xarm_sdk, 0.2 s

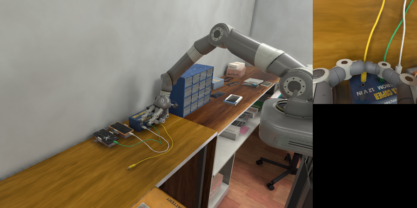R 705 -109 38, 8 33 -94, 23 91 34, 0, tips 0 -11 159, 30 126 155, 0 7 161, -30 126 155. Base. Camera 199 854 661, 43 -80 -41, -88 -47 -1
arm.set_servo_cartesian([704.7, -108.6, 37.5, 160.3, 0.0, 165.9])
arm.set_gripper_position(0)
arm.move_thumb(0.0, -11.2, 159.4)
arm.move_index(30.3, 126.5, 155.3)
arm.move_middle(0.0, 7.1, 161.4)
arm.move_ring(-30.3, 126.2, 155.1)
base.move(0.0, 0.0, 0.0)

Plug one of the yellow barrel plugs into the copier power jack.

arm.set_servo_cartesian([708.7, -110.0, 37.4, 160.4, 0.1, 165.9])
arm.move_thumb(0.0, -2.7, 154.2)
arm.move_index(30.3, 127.8, 154.0)
arm.move_middle(0.0, -6.6, 153.2)
arm.move_ring(-30.3, 125.5, 155.9)
